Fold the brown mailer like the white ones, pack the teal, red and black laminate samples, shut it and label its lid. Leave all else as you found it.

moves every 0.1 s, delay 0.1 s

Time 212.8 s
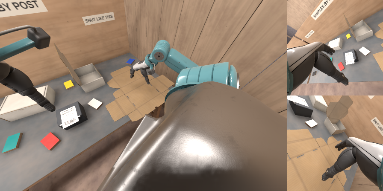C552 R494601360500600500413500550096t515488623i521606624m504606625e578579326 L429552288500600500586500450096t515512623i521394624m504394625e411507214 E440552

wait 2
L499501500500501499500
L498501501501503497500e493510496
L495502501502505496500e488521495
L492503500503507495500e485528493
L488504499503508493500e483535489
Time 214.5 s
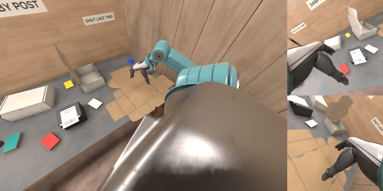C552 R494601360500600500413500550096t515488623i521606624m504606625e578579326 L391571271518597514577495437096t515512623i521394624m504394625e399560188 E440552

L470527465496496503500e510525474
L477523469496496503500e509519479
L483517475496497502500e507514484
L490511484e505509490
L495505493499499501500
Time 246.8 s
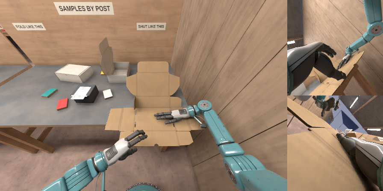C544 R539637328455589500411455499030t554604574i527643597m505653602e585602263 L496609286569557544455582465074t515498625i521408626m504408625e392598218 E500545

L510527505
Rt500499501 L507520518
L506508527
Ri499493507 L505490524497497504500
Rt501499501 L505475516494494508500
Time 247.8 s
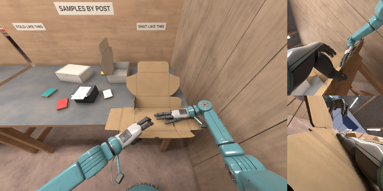C544 R539637328455589500411455500029t555604574i527643597m504653602e585602262 L502606301548574546447567448078t516502624i521408626m504408625e404606230 E500545

Rt499500501 L502491523489488510500t498494501
Rt500499501 L502494524488489510500t498494501
Ri500493507m501489510 L502497526487490511500t498493501
L501499527486491511500t498492501
Rt499500501 L501501526485492511500t498491501e526489545
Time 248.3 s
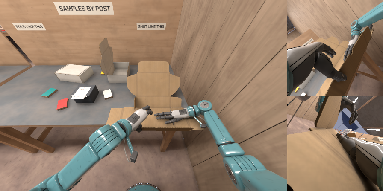C544 R539637328455589501411455500029t554604574i526643597m504653602e585602262 L502603312524590535449543426078t515502624i521408626m504408625e423611247 E500545

L502505525484494510500t498490501e514481550
Rm501489511 L502508524484496510500t498490500e507475550
Rt500499501 L501510523484498510500e504472546
Ri501493507 L501510521484499510500t499490500e503470541
Rm502489511 L501510519488499507500e499475530
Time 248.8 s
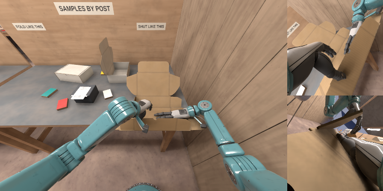C544 R539637328455589501411455500029t554604574i526643597m504653602e585602262 L502608323504600508450509414075t515498624i521408626m504408625e430601271 E500545

L500509518e497485516
Rt502499500i501494507 L499507513498500500500t498493500
hold
hold
hold
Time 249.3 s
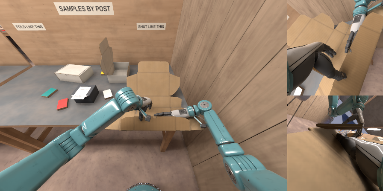C544 R539637329455589500411455500029t554604574i527644597m504653602e585602263 L502610328500600500450500413075t517499624i521408626m504408625e430594280 E500545

Rt501499501i500494506 L501494490502506499500t498495501i500499500
Rt500499501i500493507 L501486478504512497500t499491501i500503500m500502500
Ri500494506m501489511 L498482476505516498500t500492500i500504500
Rt499500501i500494507 L495482482504517500500m500502500
Rt500499501 L492482488503518501500t499495500i500503500m500503500
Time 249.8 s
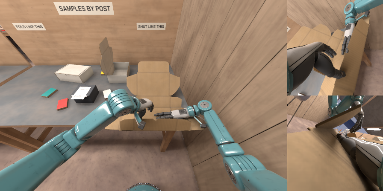C544 R539637329455589500411455500029t553604574i527643597m505653602e585602263 L502604320503600505436506423066t516492625i521411626m504410625e426594278 E500545

L491483490503519502500t499495500i500504500m500504500
Rt500500501i500495505 L491487492504519503500t499495500i500504500m500505500
Rt501499501i500494506m500489511 L492492495504519503500t500494500i500505500m500504500
Rt502499501 L493500501504519503500t500493499i500505499m500505499
Rt499500501 L493505506504519504500t499498500i500503500m500504500
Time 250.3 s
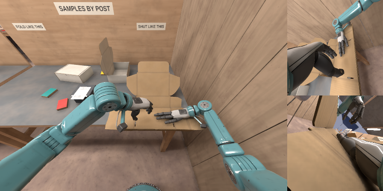C544 R539637328455589500411455500029t553604574i527644597m504653602e585602262 L498597315501599512414507450054t516485625i521417626m504415625e418589281 E500545

Ri500493506 L493510510504518505500i500505500m500505500
L493513512504517505500t499499500i500505500m500505500
Rt498500501 L493517512503516505500t500498500m500505500
Ri500492508 L494521511502514507500t500496500i500505500m500505500
R501510499 L497531509501511510500m500505500
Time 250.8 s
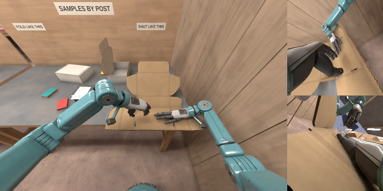C544 R539637328455589501411455500029t553605574i526643596m504653602e585602262 L494604321497598519402501481044t515482624i521424625m504423625e413586281 E500545

R501508499m502489511 L500538506499507511500t501493499i500505500m500502500
R502506499 L501535503499503508500t501485497i500510498m500505499
R502506498i500492508 L501526502t500498500i500502500m500501500
R502506498 L500514501t499504500i500498500
Rt501500500 Lt499509502i500493502
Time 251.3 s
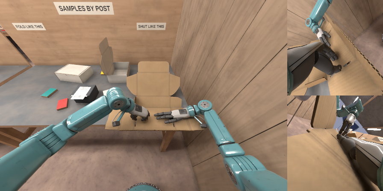C544 R539637328456590501410456500028t552604575i526642598m504652603e585602262 L493618323487597520401489490026t516472623i521434624m504428625e416588281 E500545

Rt503500499m502491509 L498507501t500505501i501491502
Li501490502
Rt503500499i501494507m502492508 Li501488502
Li501487503 B500501500
Ri501495506 Li501486503 B500502500
Ri501496505 Li501485503 B500503500
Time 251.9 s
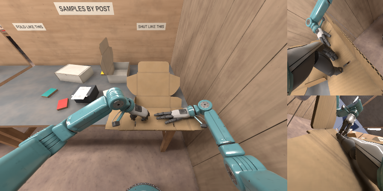C544 R539637328456590501410456500028t556604574i526642598m504652603e585602262 L493618323487597520401489490034t515479625i521433624m504427625e415588281 E500545

Rt501499500m502493507 Li501485503 B500504501
Ri501494506 Li501485502 B500505501
R498507499t499500500i501496504 Li501485502 B500506501
Rt499500500m502494506 B500507501
Ri500497503 Li501489501 B501508501
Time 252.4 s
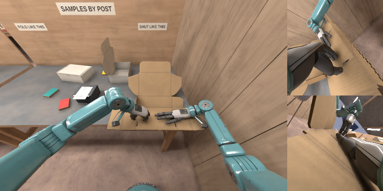C544 R539637329455589501411455500028t556604574i527642599m505652604e586602262 L493618323488597520401490490038t515479625i521424626m504427625e416588281 E500545

Rm501495505 Li501492500 B501509501
Li500496500 B500509502
Ri500497503 Li500501500 B500510502
Ri500497503m499495505 Li499508500 B500510501
Ri500497502 Li499515500 B500510501
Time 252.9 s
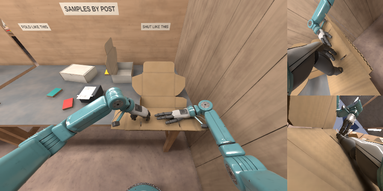C544 R539637328455589501411455500029t555604574i527643598m506652603e586602262 L494618323490597520401492490046t515479625i522409626m504427625e416588281 E500545

Rm499495505 Li499518500 B500510502
Ri500497503 Li500520500 B500510502
Rt501500500i500496504m499495505 Li500521499 B500510501
Ri500496505 Li500520498 B500510501
Rt501500501 Li501517497 B500510501
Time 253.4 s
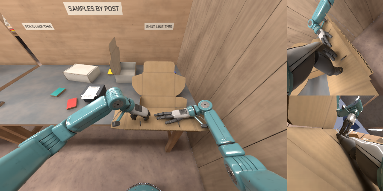C544 R539637328456590501410456500029t556604574i527643597m505653602e586602262 L494618323490597521401492490039t515479625i520423626m504427625e416588281 E500545

Rm499495506 L495509500i501513498 B500509501
Ri500497504 L496508500499500503500 B500508501
Li501504500 B500507501
Li501500501 B500507501
Ri501497503 Li501496501 B501506501
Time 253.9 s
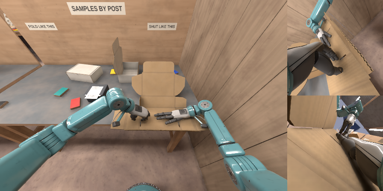C544 R539637328456590501410456499030t556604574i526644597m505654602e586602262 L494619323488597520401490490031t515479625i521438623m504427625e416588281 E500545

Li500493502 B501505501
Li500491502 B500503500
Rt499500500i500497504 Li500489503 B500502500
Li500488503
Li500487503
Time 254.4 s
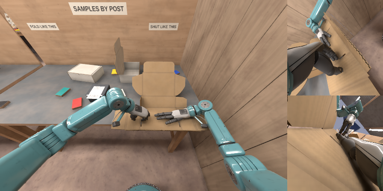C544 R539637328456590501410456499030t556604574i527644597m505653602e585602262 L493619323488597520401489490033t515479625i521435624m504427625e415588281 E500545

Ri500495504 Li500486503
Rt499501500i500494505 Li500485502
Ri500496504m499495505 Li500483502
Ri500497503 Li501482502
Rt501500500 Li501481502
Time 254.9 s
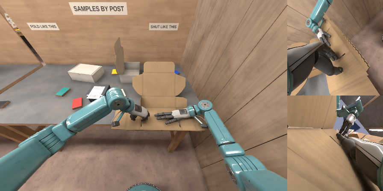C544 R539637328456590501410456499029t555604574i527643597m504653602e585602262 L493618323488597520401489490034t515479625i521433624m504427625e415588281 E500545

L499507502i501480503
Li500479503
Rt499500500i499496504 Li500478502
Rt501500500 Li500478502
R500499501500500500500t500499500i499496505 L500501501500500500500i501477501
R501489500500501500500t501500500i500495505 Li501477501
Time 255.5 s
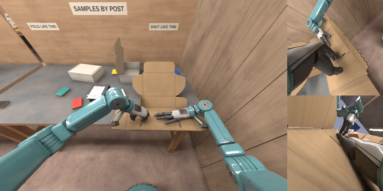C544 R539637328456590501410456499029t555604574i527643597m504653602e585602262 L493618323488597520401489490035t515479625i521431625m504427625e415588281 E500545

R503478499500503498500i500496504 L501503501i501483500
R509471498500503498500i500502498m500501499 Li501491500
R517470498i500504496m501504496 Li501495500
R532473500t499500500i500504496m501504495 Li501499500
R543478501t500500501i500503497 Li501502500
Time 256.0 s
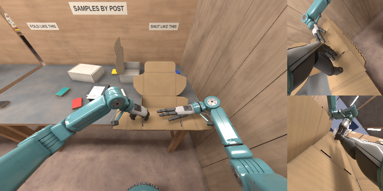C544 R543625327456590502410456502027t556604574i526641599m504650605e590601260 L493617323489597520401490490044t515479625i521414626m504427625e415587281 E500545

R549481501 Li501504500
R550482499499501500500m500501499 Li501507500
R548480496499504499500t498501500m500501500 Li500508500
R546478492500508497500t496502500 Li500510500
R543479490500512496500t501500500 Li500511499
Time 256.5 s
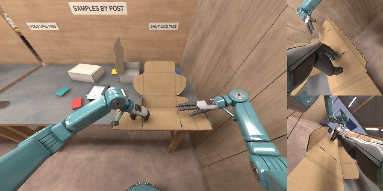C544 R568614327456590503410456505030t556604575i526644596m505653601e602594260 L493617323489597520401491490042t515479625i521417626m504427625e415587280 E500545

R540481490500516496500t501500500 Li500511499
R532484492499518497500 Li500509499
R524488495498518498500t501500500
R514493499497518500500 Li501504499
R507496504495517502500
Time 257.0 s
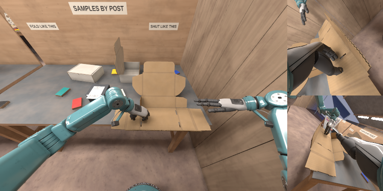C544 R588604323464592513413462531030t556604575i526644596m505654602e612591247 L493618323488597520401490490036t515479625i521429625m504427625e415588281 E500545

R503498507493516504500 Li501501500
R502499509492516505500t499501500
R500500510491515506500t498501500 Li500499500
R499500511491515507500t499500500 Li500498500
R498500513491514507500t501500500 Li500497500
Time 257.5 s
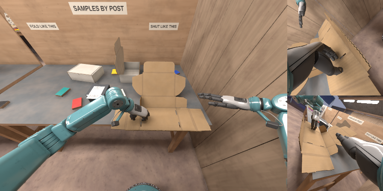C544 R590603326462592512430462560030t556604574i526644596m505654602e612592244 L493618323488597520401490490035t515479625i522431625m504427625e415587281 E500545

R498500513490513508500t501500500 Li500496501
R497500514490513508500t500501500
R497500514490513508500 Li500495501
R497501515490513509500
R496501515490513509500 Li500494501
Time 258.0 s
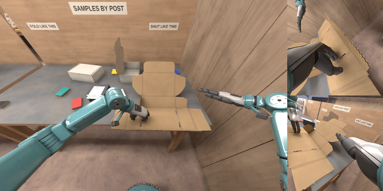C544 R588602333451587506453468582030t556604574i526644596m505654602e610593247 L493618323488597520401490490035t515479625i521430625m504427625e415587281 E500545

R496501515490513509500t501499500
R495501516490512509500 Li500494501
R495500517490512510500t500500501 Li500494501
R495501517490512510500 Li500494501
R494501517490512510500t499501500 Li500494501
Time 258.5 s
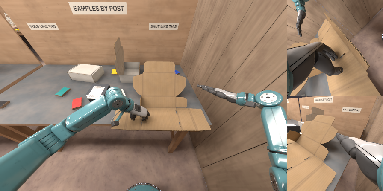C544 R585602341438578503479479595030t556603574i526644596m505654602e608594251 L493618323488597520401490490036t515479625i521429625m504427625e415587281 E500545

R494501518490512510500 Li500494501
R494502519490512510500 Li500494501
R494501519491512509500t501500500 Li500494501
R496501512494507505500
Rt499500500
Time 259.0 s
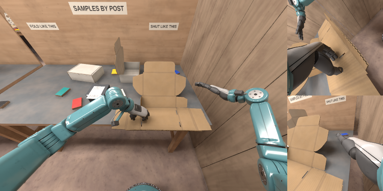C544 R581602351425566505503496600030t556604574i526644596m505654602e604594257 L493618323488597520401490490037t515479625i521427625m504427625e415587281 E500545

Rt497501500
hold
Rt501500500i500499501
Rt511492504i499495506m500497502 Li501494501
Rt524467520i498488513m500488511
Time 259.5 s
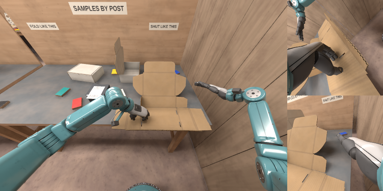C544 R581602352424565505505498600029t554604574i526644596m505654602e603594258 L493618323488597520401490490037t515479625i521427625m504427625e415587281 E500545

Rt515437538i496473522m500473518
Rt482413546i496472521m500465518
Rt447414534m499470513
Rt448439515i498485507m499480506
Rt465468501m500488503 Li501495501
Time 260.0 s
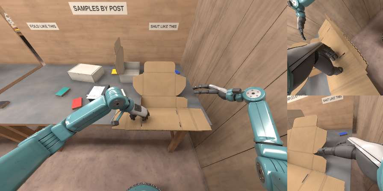C544 R581602352424565505505498600079t555522623i522614621m504618623e603594258 L493618323488597520401490490037t515479625i521427626m504427625e415587281 E500545

Rt487485497m500493501
R500502502500501501500t490496499i500498501m500494500 L501501500
R502510513500502502500 L507497500499500501500
R503519524499502502500t495502500i500499500 L515493501499500502500i500495500
R502522527499502502500t499504501i500499500 L522495502i500500499
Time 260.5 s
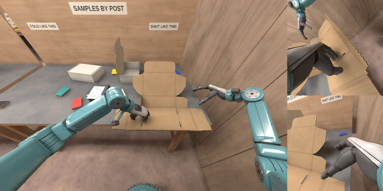C544 R581604354423564506506498600096t517490624i521603625m504605625e602594260 L494617323488597520401489491039t515479625i522424626m504427625e416587281 E500545

R499520524499503502500t500510502i500495501m500497500 L524501502i499504499
R496517520499503503500t500503500i500497500m500495500 L516511501
R494516518500503503500t500508501i500495501m500497500 L507517500i500503500
R487515515500503503500t500498499i500500499m500498500 L500513500i500501500
R479513512500503504500m500498500 L497512500
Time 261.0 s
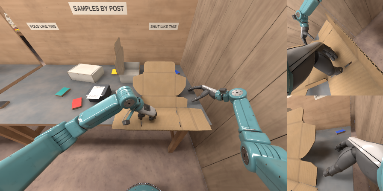C544 R580614367420560508510500599087t515497625i521598626m504600625e596591270 L503618324487597520401489490036t515479625i521429624m504427625e424587284 E500545

R474508504501503504500 Li501496502
R474503494501503503500i500501500m500499500 Li501494502
R483499480500502502500
R493496470500502502500 Li501492502
R493492467499503505500t500499500e500520464
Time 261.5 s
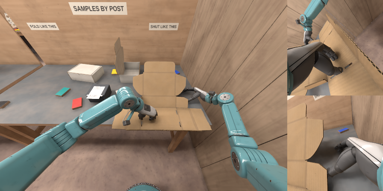C544 R569617366417555513515500599088t515496624i521599625m504599625e591598265 L504618324489597520401491491035t515479625i521431624m504427625e424588284 E500545

R487489470498504509500 Li502491502
R479492476495503511500 Li502490502
R472496482493501513500t501497500 Li502490503
R467501492494498514500 Li502489503
R465505501496496513500 Li502488503
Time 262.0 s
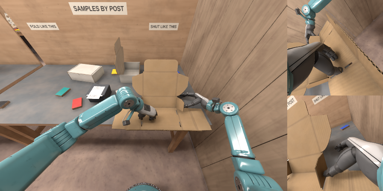C544 R560612351411542515520509598088t514496625i521599625m504599625e588607250 L504618324489597520401491490035t515479625i521430624m504427625e424588284 E500545

R465508510500492509500
R468509516506489505500 Li502487502
R474509520511490502500 Li502487501
R482507521514493500500 Li501486501
R490505514510497499500t500501499 Li501485501
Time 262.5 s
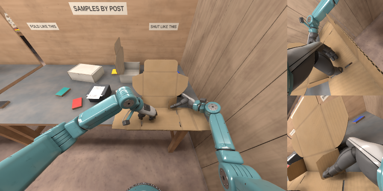C544 R543615355404529502504506600090t515493625i521599625m504599625e579606259 L504618324489597520401491490035t515479625i521430626m504427625e424588284 E500545

hold
Li502485502
Li502485501
Li502484501
Rt499501501
R501501502t499502501 Li502484502
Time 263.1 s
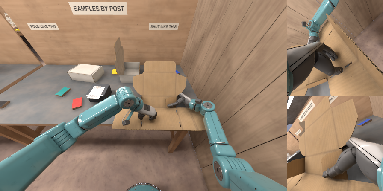C544 R540616358404529502501497600090t516494623i521599625m504599625e576605262 L503618324489597520401490490036t515479625i521429625m504427625e424588284 E500545

R501502502 Li502483502
hold
hold
Rt498502500 Li502483502
Li502482502
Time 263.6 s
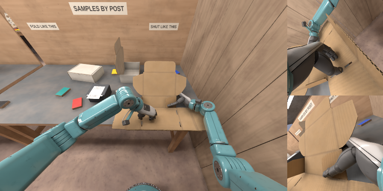C544 R540616359404529502502497600089t516495624i521599625m504599625e576605263 L503618324489597520401490490036t515479625i521428625m504427625e424588284 E500545

R506498496497501500500
R516493485490503500500
R527489481488505499500 Li502481501
R535489484493505496500
R536492492499502492500t501501500i500498500m500498500
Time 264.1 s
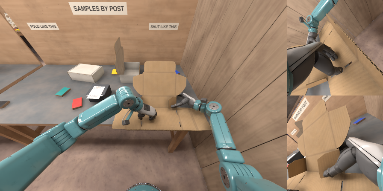C544 R546613354405530503506508600088t514496624i521599625m504599625e582606257 L503618324489597520401490490036t515479625i521428625m504427625e424588284 E500545

R531495501504497489500t501500500
R527497500505493488500t501501500i500499500m500499500 Li502480501
R528499488504492490500t501507501i500496501m500498500
R530499475503493492500t500503500i500498500m500497500
R530499465502494494500t500505501i500496501
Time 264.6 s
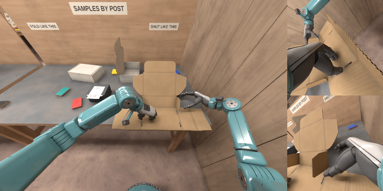C544 R563611349412547500502502600084t515498624i521597625m504597625e594602255 L503618324489597520401491491036t515479625i521428625m504427625e424588284 E500545

R528500458501494497500t500513501i500491501m500495501 Li501479501
R524500454501494498500t500501500i500497500m500497501
R519501452501493499500t500506500i500497500m500497500
R516502451500493501500t500494499i500504499m500499500e506501465 Li502479500
R512503451499492503500t500501500i500501500m500498500 Li502479500
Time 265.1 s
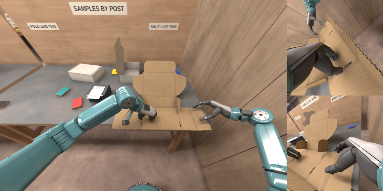C544 R577610326416553493491499600070t515506625i521590626m504592626e603601238 L503618324489597520401490491036t515479625i521428626m504427625e424588284 E500545

R509503450498491504500t500495499i500502499m500501500 Li502478500
R508503449498490505500
R506504449498489506500
R498507455498490505500
R485511466498493504500
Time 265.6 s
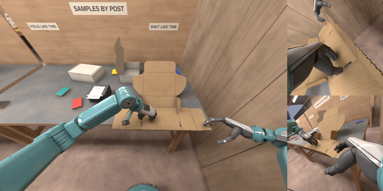C544 R582611298415548478475500597075t515502624i521592625m504592626e604601220 L503618324489597520401490491037t515479625i521427625m504427625e424588284 E500545

R475515482499496503500
R470517498
R476512515 Li502478501
R487501528
R493493535499501500500
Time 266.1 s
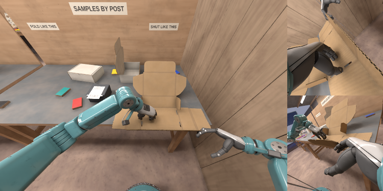C544 R570617290415544472468500595075t515502624i521592625m504592625e598604214 L503618324489597520401490491037t515479625i521427625m504427625e424588284 E500545

R490492535499504500500
R482494530500506500500
R474495523500507500500
R468497515500509500500e479511498
R465499506500510501500
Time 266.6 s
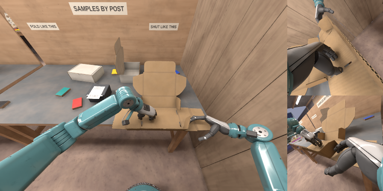C544 R562614306413544477475500597074t515502624i521590625m504592625e596606225 L503618324489597520401490491037t515479625i521427625m504427625e424588284 E500545

R464501496500510501500
R466503488500511500500
R470504480500510500500i501501500
R476505474500507500500
R484505477500504500500e488494468 Li503478501
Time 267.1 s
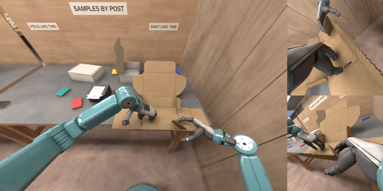C544 R544614303410544495494500600076t515502624i521592625m504592625e582610212 L503618324489597520401490491037t515479625i521427625m504427625e424588284 E500545

R493503489i500499500m500499500
Rm500498500
Li502478501
Rm500496500
R505499507500498500500
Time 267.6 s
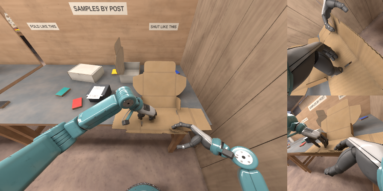C544 R539615297410544498498500600076t515502624i522592625m504594625e579609204 L503618324489597520401490490037t515479625i521427626m504427625e424588284 E500545

R513496519500496500500m500496500
R523495526500494500500m500497500
R531496524499492500500 Li502478500
R535497515499491500500m500501500
R536499506500493500500 Li502477499
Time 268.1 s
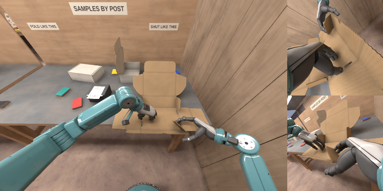C544 R548613305411544490489500599074t515502624i521592625m504590625e588609216 L503618324489597520401491491037t515479625i521428626m504427625e424588284 E500545

R536501498500496501500t500499500i500501500m500503500
R534502493
R532502490500502502500t500496500i500504500m500504500
R531502489500507503500
R531503489500510505500t500496500i500504500m500504500
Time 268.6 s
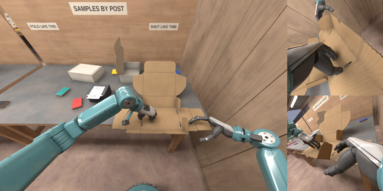C544 R567613303411542485483499599077t515501624i522593625m504593625e597605219 L503618324489597520401490491037t515479625i521427625m504427625e424588284 E500545

R529503490501512507500t500497500i500503500m500504500
R527504491502513508500t500496500i500504500m500505500
R525504493504513508500t500496500i500504500m500504500
R521506495506513507500t500496500i499504500m500504500
R518509496509513507500m500503500
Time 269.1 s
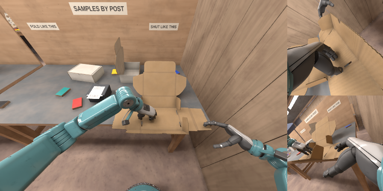C544 R581613299405531507506495600090t515494624i522600625m504600625e593606209 L503618324489597520401490490037t515479625i521427625m504427625e424588284 E500545

R515510497512513506500t500497500i500503500m500503500 Li502477501
R513511498513512505500
R511514498514512505500t500497499i500503499m500503500e481507500 Li502478501
R510518498514512505500e486504500
R508524499511509504500m500503500e489504505
